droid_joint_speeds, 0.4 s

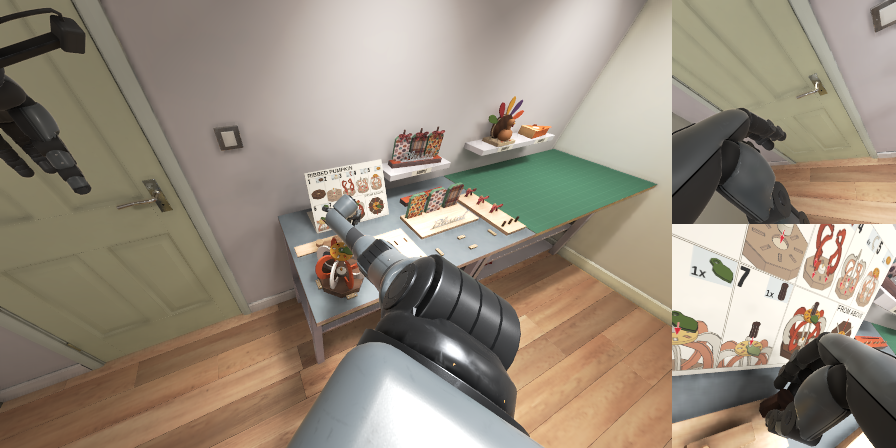R joints 24 40 10 38 0 -52 60, 502 -730 48, 0 -1 -100, 24 -97 1, 24, tips 17 26 123, 25 67 125, 6 67 125, -13 40 67. L joints 113 35 -68 66 -100 90 -125, 588 -79 571, 0 0 -100, -100 0 0, 96, tips 17 13 122, 29 -106 123, 6 -107 125, -18 -107 121. Torso joints 742. Camera 100 -69 726, 44 -62 -65, -81 -59 0

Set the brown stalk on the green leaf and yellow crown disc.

[0.02, 0.00, -0.02, -0.06, 0.00, 0.04, 0.01, 0.98, -0.001, 0.005, 0.000, -0.001, -0.011, 0.000, 0.000, -0.011, 0.000, 0.000, 0.000, 0.000, 0.00, -0.01, 0.00, -0.01, 0.00, 0.00, 0.00, 0.00, 0.000, 0.000, 0.000, 0.000, 0.000, 0.000, 0.000, 0.000, 0.000, 0.000, 0.000, 0.000, 0.000]
